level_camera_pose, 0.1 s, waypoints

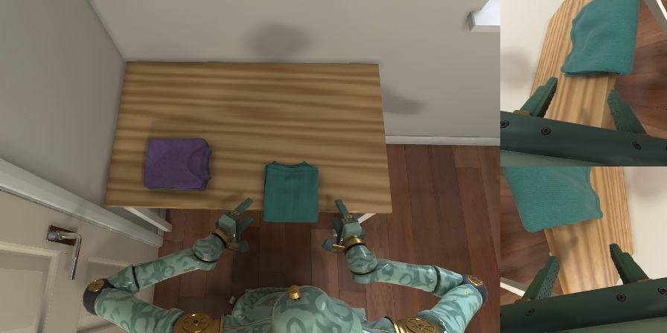R 248 1151 221, -19 52 84, 2 -85 53, 74. L -36 1149 226, 58 43 69, -3 85 -52, 74. Base. Camera 2015, -3 95 31, 100 3 0
R562788305481552584502415553074 L491787307558543569497585448074 B500500500

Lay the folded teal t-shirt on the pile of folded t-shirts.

R561794302483536592501407536074 L492795303560530574498593464074
